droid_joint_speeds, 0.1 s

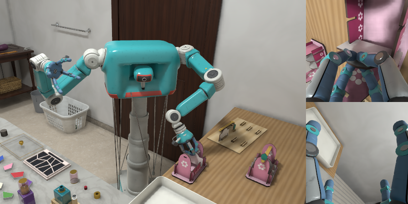R joints -3 44 52 132 -80 67 -126, 359 -413 482, 83 56 -7, 55 -76 35, 126, tips 0 -73 123, 72 0 123, 0 72 123, -72 0 123. L joints 79 26 -104 90 -127 83 -2, 496 173 92, 42 42 -80, 2 -89 -46, 2, tips 0 7 121, 8 0 122, 0 -8 122, -8 0 122. Torso joints 545. Base. Camera 1455 -329 853, -87 25 -42, 26 97 4

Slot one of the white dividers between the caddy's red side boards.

[0.00, 0.00, 0.00, 0.00, 0.00, 0.00, 0.00, 0.00, 0.000, 0.000, 0.000, 0.000, 0.000, 0.000, 0.000, 0.000, 0.000, 0.000, 0.000, 0.000, -0.01, -0.01, 0.00, -0.02, -0.01, -0.01, 0.00, 1.00, 0.000, 0.000, 0.000, 0.000, 0.000, 0.000, 0.000, 0.000, 0.000, 0.000, 0.000, 0.000, 0.000, 0.000, 0.000, 0.00]
